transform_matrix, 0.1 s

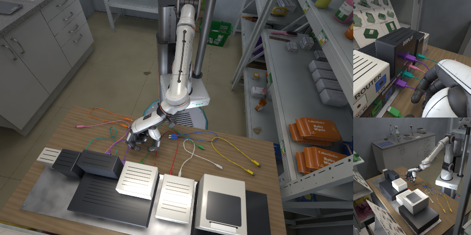R 530 -299 76, 44 -13 -89, -28 -96 1, 13, tips 24 41 154, 25 89 156, 9 61 104, -14 57 93, -30 56 84. Base. Camera 866 -269 810, -54 18 -82, 23 97 5
matrix: 0.857 -0.276 0.436 0.530 -0.241 -0.961 -0.134 -0.299 0.456 0.010 -0.890 0.076; gripper: 0.013; thumb: 0.024 0.041 0.154; index: 0.025 0.089 0.156; middle: 0.009 0.061 0.104; ring: -0.014 0.057 0.093; little: -0.030 0.056 0.084
base: 0.000 0.000 0.000

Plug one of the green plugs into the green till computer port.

matrix: 0.851 -0.276 0.447 0.529 -0.241 -0.961 -0.134 -0.299 0.466 0.007 -0.885 0.074; gripper: 0.014; thumb: 0.024 0.042 0.155; index: 0.024 0.091 0.157; middle: 0.009 0.062 0.105; ring: -0.014 0.058 0.094; little: -0.029 0.055 0.085
base: 0.000 0.000 0.001
